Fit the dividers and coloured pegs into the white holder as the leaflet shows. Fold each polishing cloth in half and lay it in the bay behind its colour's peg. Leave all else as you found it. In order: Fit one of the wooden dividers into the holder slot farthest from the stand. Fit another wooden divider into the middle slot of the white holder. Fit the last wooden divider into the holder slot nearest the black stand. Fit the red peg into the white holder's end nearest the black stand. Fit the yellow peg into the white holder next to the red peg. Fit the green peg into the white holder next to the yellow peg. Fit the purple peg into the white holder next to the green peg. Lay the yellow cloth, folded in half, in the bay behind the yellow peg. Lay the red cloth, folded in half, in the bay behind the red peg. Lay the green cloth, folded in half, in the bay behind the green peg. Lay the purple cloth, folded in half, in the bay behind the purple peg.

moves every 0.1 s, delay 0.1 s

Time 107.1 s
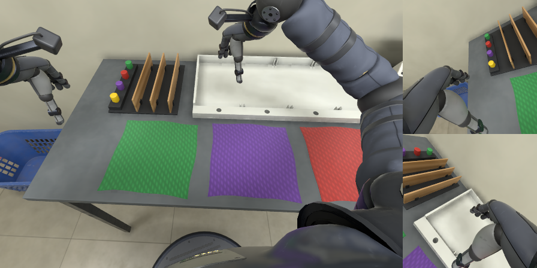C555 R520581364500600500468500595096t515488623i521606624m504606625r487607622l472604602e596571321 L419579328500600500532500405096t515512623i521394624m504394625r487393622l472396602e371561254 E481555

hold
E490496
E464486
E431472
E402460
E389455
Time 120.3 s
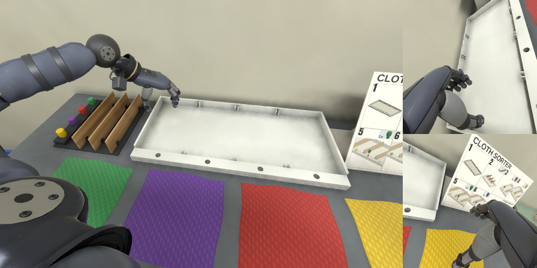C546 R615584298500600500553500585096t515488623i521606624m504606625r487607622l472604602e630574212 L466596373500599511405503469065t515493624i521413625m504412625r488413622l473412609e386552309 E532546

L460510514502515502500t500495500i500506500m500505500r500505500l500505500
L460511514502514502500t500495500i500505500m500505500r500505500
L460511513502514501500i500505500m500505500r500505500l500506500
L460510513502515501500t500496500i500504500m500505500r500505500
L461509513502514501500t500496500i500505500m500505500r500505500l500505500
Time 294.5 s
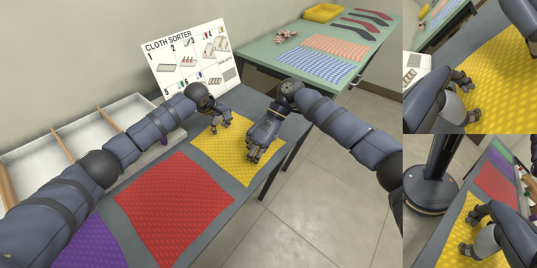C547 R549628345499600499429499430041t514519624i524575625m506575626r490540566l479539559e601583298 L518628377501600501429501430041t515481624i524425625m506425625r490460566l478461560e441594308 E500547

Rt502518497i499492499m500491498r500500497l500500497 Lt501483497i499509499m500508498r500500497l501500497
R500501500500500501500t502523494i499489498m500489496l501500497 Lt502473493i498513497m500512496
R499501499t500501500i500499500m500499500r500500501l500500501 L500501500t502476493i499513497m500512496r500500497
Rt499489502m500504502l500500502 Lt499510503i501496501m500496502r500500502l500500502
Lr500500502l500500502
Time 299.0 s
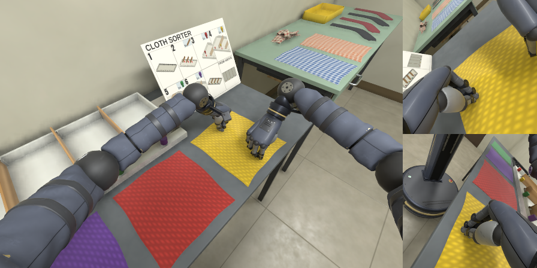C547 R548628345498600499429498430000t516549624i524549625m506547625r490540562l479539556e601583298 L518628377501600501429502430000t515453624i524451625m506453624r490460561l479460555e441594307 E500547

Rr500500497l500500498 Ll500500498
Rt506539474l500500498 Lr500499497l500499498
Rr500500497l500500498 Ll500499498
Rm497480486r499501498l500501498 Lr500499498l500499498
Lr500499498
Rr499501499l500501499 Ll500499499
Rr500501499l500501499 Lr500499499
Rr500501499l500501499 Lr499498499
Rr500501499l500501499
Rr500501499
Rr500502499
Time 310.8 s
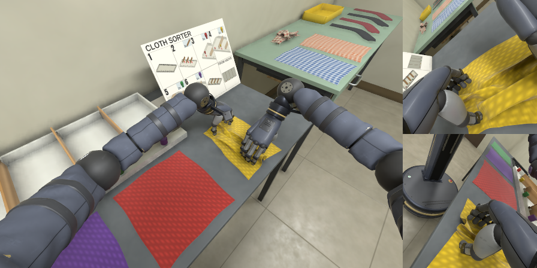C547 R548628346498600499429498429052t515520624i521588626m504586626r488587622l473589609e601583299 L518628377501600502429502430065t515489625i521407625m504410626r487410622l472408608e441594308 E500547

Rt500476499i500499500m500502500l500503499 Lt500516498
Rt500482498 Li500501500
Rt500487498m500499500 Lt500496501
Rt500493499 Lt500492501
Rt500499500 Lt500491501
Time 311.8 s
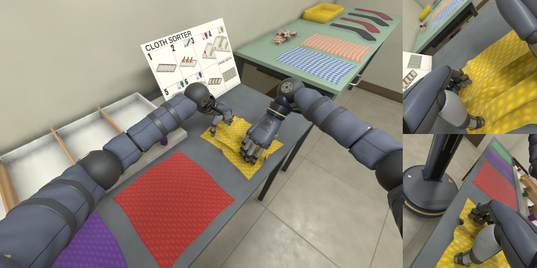C547 R548628346498600499429498429075t515500624i521590625m504590625r488590622l473592608e601582298 L518628377501600501429502430071t515496625i521410626m504410626r487409622l472408608e442594308 E500547

Rt500508500
Rt500508500
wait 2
R500499499t500504500 L500497500
R500496500 L500495500i500501500
R500491500 L500491500
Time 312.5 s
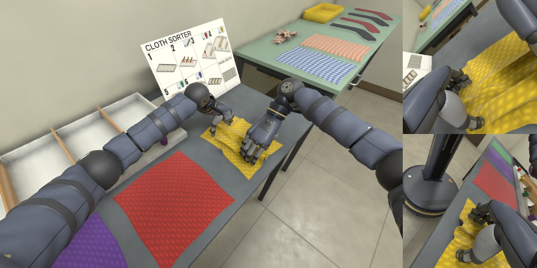C547 R548628346498600499429498429068t515507624i521590625m504590625r488590622l473592608e601582298 L518628377501600501429502430071t515496624i521410626m504410626r487409622l472408608e442594308 E500547

R501488501499500500500t500499500i500498500m500498500r500498500l500498501 L500489500t500498500i500502500m500502500r500502500l500501500
R503489503t500497500 L502490502t500493500r500506500l500505501
R505493505t500500501i500496500m500496500r500497500l500495501 L505493505500500499500t500496500i500502500m500503500r500502500l500502501
R507496507t500505500i500499500m500499500r500497500 L508496507t500492500i500504500r500505500l500504500
R509499509t501514499i500495500m500498499r500496500l500496500 L510498507t501481498i500511499m500506499r500504500l500504500
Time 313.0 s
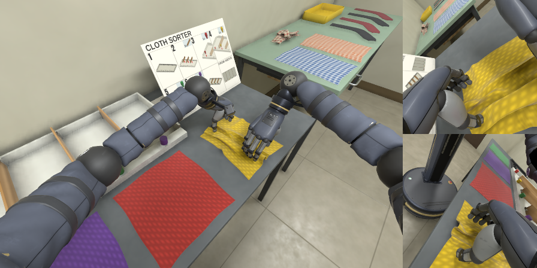C547 R550623347498600498429497429065t515507624i521588625m504587625r488588622l473590609e601580299 L519623378502600501429502429064t515492624i521412626m504412626r487413622l472412609e443591309 E500547

R510500509t500503500i500495500m500495500r500496500l500497500 L510500508t500497500i500504500m500505500
R510500509t500502500r500495500l500495500 L511500509t500499500i500505500m500505500r500505500l500504500
R509500509i500495500m500495500r500495500 L511500509m500505500
R509500509t500503500i500495500m500495500r500495500l500495500 L511500508t500493500i500505500m500501500r500506500l500505500e512488504
R510500510i500495500m500495500r500495500l500496500 L510500508t500498500i500503500m500503500r500503500l500503500e511486505
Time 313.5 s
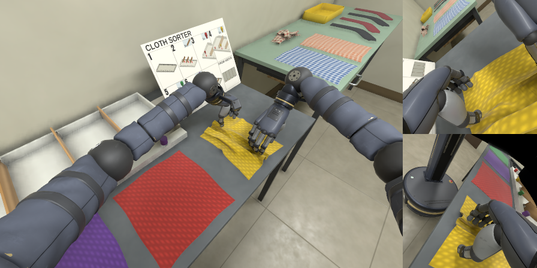C547 R555623352498600498429497429052t515514624i521582625m504582625r488582622l473582609e599579301 L525623383502600501429502430050t515485624i521420625m504419625r487419622l473418609e450588310 E500547

R509500510t500504500i500495500m500495500r500495500l500495500 L509499509t500494500i500504500m500502500r500506500l500505500e512486504
R508501508t500504500i500495500m500495500r500495499l500496500 L509500508t501482496i500511498m500508499l500504500e513488503
R508502507t500504500i500495500m500495500r500495499l500496500 L509501507t500498500i500505500m500505500r500504500l500504500e513489502
R506504506t500502500i500498500m500499500r500497500 L507504505m500505500e511493501
R504506504t501512498i500493499m500497499 L504506503t500500501i500501500m500501500e507497500
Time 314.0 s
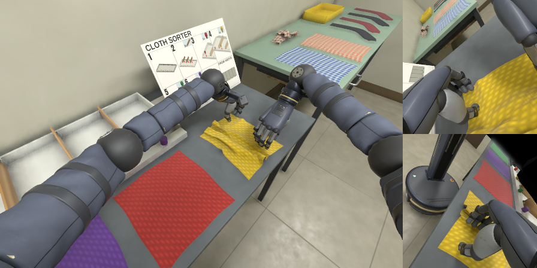C547 R560624356498600498429497429039t515519624i521574625m504574625r488574621l473576609e596577304 L530623387502600501429502430027t516470622i521430624m504426625r487426622l472424609e457580312 E500547

R502506502t500501500i500499500m500499500 L501506502t500504501i500499500m500502500e503498500
R500505501t500508498i500495499m500497499 L500505501m500501500e500498501
Rt499496501i500503501m500500501
Ri500502500
hold
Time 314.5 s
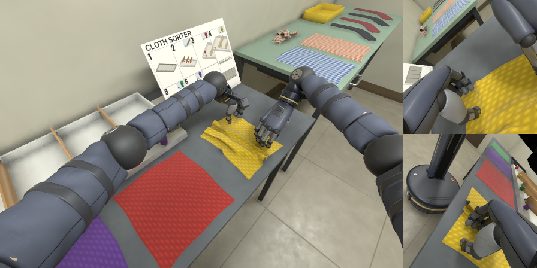C547 R561626358498600498429497429028t515526623i521569625m504571625r488573622l473574609e595577304 L531626388502600501429502430035t515478624i521428625m504428625r487427622l472425609e459579312 E500547

hold
R500503499t500499500 L500504499
R500506499501500499500 L499507500500500501500
R500506500 L499507500e500497501
R500504500 L500504500e498495501
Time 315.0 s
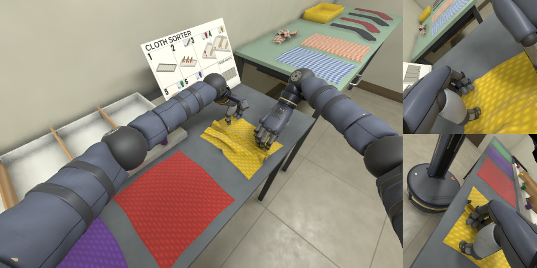C547 R561628358499600499429498429035t515522624i521572625m504572626r488573622l473574609e595578304 L531628388501600501429502430035t515478624i521428625m504428625r487427622l472425609e459579312 E500547

R500503500 L499502500e498496501
R500503499 L499502500e499498501
Le499499501
R500503500 L500502500
Rt501500500 Lt499501500
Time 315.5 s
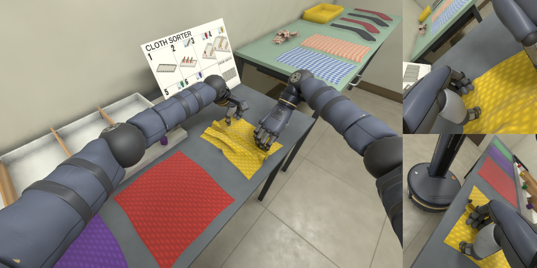C547 R561628358499600499429499429035t514521624i521572625m504572626r488573622l473574609e595578304 L531628388501600502429502430035t516478624i521428625m504428625r487427622l472425609e459578313 E500547

hold
Rt501502500i500498500m500498499r500498500l500498500 Lt499499500i500502500m500502500r500503500l500502500
Rt501509499i500496500m500497499r500494500l500494500 Lt500490498i500504499r500506500l500506500
Rt502519495i500491498m500494498 Lt501480495i500510498m500505499
Rt503527492i500488497m500493498 Lt502472492i500513497m500506498
Rt502521494i500491498r500497500l500497500 Lt502483494i500509498r500503500l500503500
Rt500505500i500496500m500497500r500496500l500497500 Lt500497500i500503500m500504500r500504500l500504500
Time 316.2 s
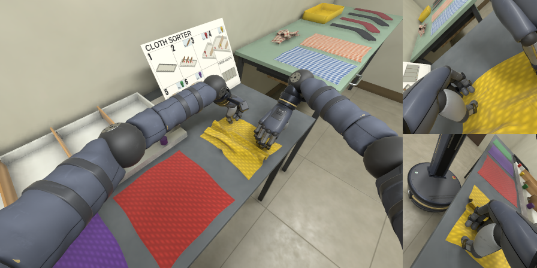C547 R561629358499600499429499429014t516536621i521564624m504567624r488567622l473569609e595578304 L531629388501600502429502430011t516461620i521437623m504432624r488433622l472431609e459578313 E500547

Rt499495503i500501501l500497500 Lt499506503r500504500l500504500
Rt499491504i500503501m500501501r500499500l500499500 Lt499509504i500497501m500500501r500502500l500501500
Rt499488503i500505501m500503501r500503500l500502500 Lt499513504i500495502m500498501r500498500l500497500
Rt499486503i500507502m500504501r500505500l500504500 Lt499515504i500493502m500497501r500495500l500495500
Rt499487503i500507502l500504500
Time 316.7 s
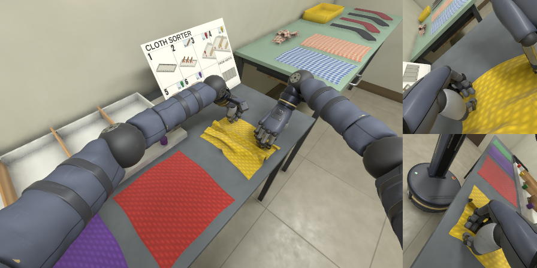C547 R561629358499600499429498429010t516538622i521562624m504565624r488564622l472566609e595578304 L531629388501600502429502430010t516462622i521438624m504435624r487436622l472434609e459578313 E500547

Rt499488502i500506501m500503501 Lt500507501i500494501m500497501
Rt499489502i500505501m500501501 Lt500506501i500496501
Rt499489502i500504501 Lt500506501i500497501m500499500
Rt499495502i500500501m500498500r500498500l500498500 Lt500503501i500498500r500503500l500503500
Rt500506499i500496499m500498499r500495500l500495500 Lt500494499i500503499m500502499r500506500l500506500
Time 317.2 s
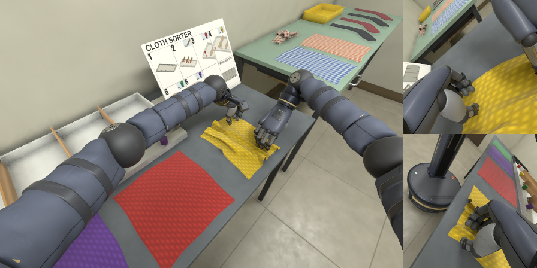C547 R560628358499600499429498429025t515528624i521568625m504568625r488568622l472570609e595578304 L531628388501600502429502430025t515472624i521432626m504432625r487432622l472430609e459578313 E500547

Rt501517495i500490497m500495498r500494500l500495500 Lt501487497i500507498m500504499
Rt502521493i500488496m500494498l500495500 Lt502481494i500510497m500505498
Rt502515495i500493498m500496499 Lt502483495i500508498m500504499
Rt500503500i500498500m500498500r500498500 Lt501492498r500501500l501501500
Rt500504499i500496500m500498500l500499500 Lt501491497i499506499m500504500r500502500l501502500
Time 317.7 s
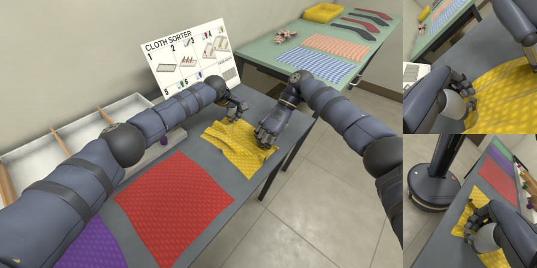C547 R561629358499600499429498429001t516544619i521559623m504562623r488562622l472564609e595578304 L531629388501600501429502430003t516457620i521440623m504437623r488438622l472436609e459578313 E500547

Rr500498500l500499500
Rt500502500i500497500m500498500r500498500l500498500 Lt500496499i500505499r500503500l500502500
Rt500499501i500499500m500499501r500497500l500497500 Lt500500501i500503499l500503500
Rt500496502i500500501m500500501 Lt500503501i500502500m500501500r500503500
Rt499496502r500498500l501497500 Lt499505502i500501501m500500501l500502500
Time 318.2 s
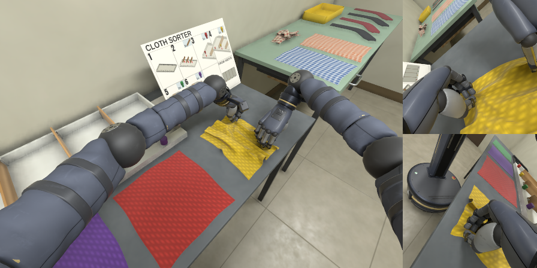C547 R561629358499600499429498429001t516543621i521558624m504560624r488559622l472561609e595578304 L531629388501600502429502430001t516456621i521440624m504439624r488441622l473439609e459578313 E500547

Rt499495502i500501501r500498500 Lt499506502i500500501
Lt499505502l500501500
Rt500497501r500498500l500499500 Lr500501500l500502500
Rt500497501 Lt500502501
Li500499500
Rt500496501i500502501m500500501
Lt500502500
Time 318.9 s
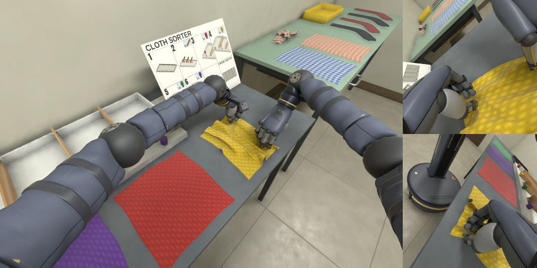C547 R561629358499600499429498429005t516539623i521558625m504560625r488556622l472558609e595578304 L531629388501600502429502430007t515463623i521441624m504439625r488443622l473442609e459578313 E500547

Rt500499500i500501500m500499500 Lt500499500m500501500r500501500
Rt500504499i500498499m500498499l500499500 Lt501494499i500502500m500502500
Lt501489496i500505498m500503499
Rt500506498 Lt501488496i500506498m500504499
Rt501512496i500494498m500497499 Lt502484493i500510497m500506498r500501499l500501500
Rt503524489i499487495m500494498 Lt504473486i499516494m501509497
Rt505533480i499480491m501490496 Lt505467479i499520491m501511495
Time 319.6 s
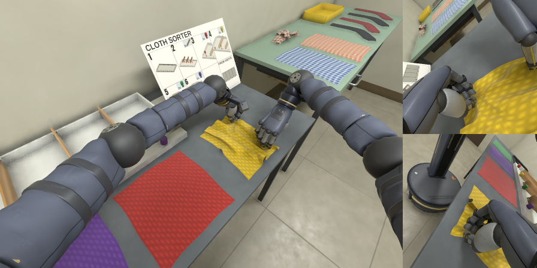C547 R561629358499600499429498429000t516543622i521557624m504558624r488556622l472557609e595578304 L531629388501600502429502430000t516457622i521442624m504441624r488444622l472442609e459578313 E500547

Rt505533480i499479491r500499500 Lt505467479i499521490r500501500l500501500
Rt506533479m500491496r500498500l500499500 Lt506467479i500522490m500510496l500501500
Ri500478490m500491496l500498500
Rt506533479i500477490r500498500 Lt507467479i502523490m500511495r500501500l500501500
Rm501491496l500498500 Lr500501500l500501500
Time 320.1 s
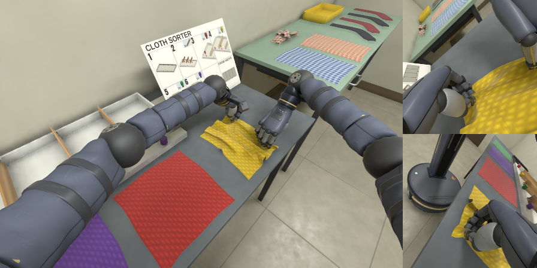C547 R561629358499600499429498429000t515545621i520558624m504555623r488554622l472556609e595578304 L531628388501600502429502430000t515455621i520442625m504443624r488446621l472444609e459578313 E500547

Ri498477490 Li498524489m501511495r500502500
Rt505533479m500490496r500499500 Lt505467479l500501500
Ri497477490l500499500
Ri498476489r500499500 Ll500501500
Rr500499500 Lm501512495
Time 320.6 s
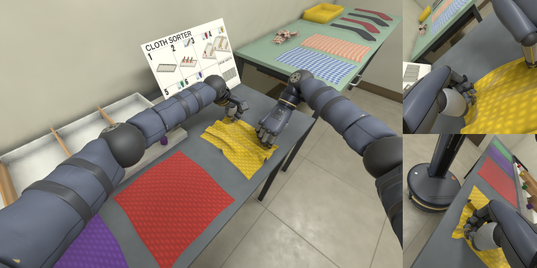C547 R561629358499600499429498429000t515546621i521557625m503554624r488552622l472554609e595578304 L531628388501600502429502430000t517454621i523442625m504443624r488448621l472445609e459578313 E500547

Rt506534478i498475488m502490495l500499500
R500501501r500499500 L501501500
R500498501 L501498500t504466478
R500495500 L500495500e497495502
R499491499 L499491499r500501500l500501500e493492503
R497488497 L497487497i497525489e489491504
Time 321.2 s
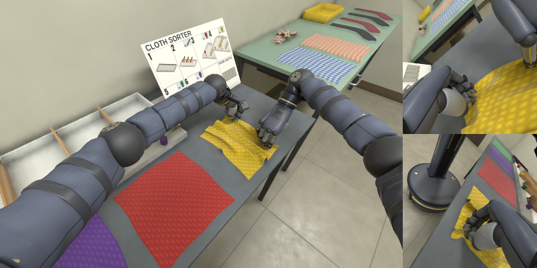C547 R560628358499600499429498429000t516546621i522557625m505554624r488551622l472553609e595578304 L531628388501600501429502430000t517454621i523442625m504443625r488448621l472446609e458577313 E500547

R495484495 L495484495e485489505
R494482493 L493483494e482487505
R493481492 L492481493m501512494
R493483492 L492482492t506465478i500526488
R495490496 L495489495
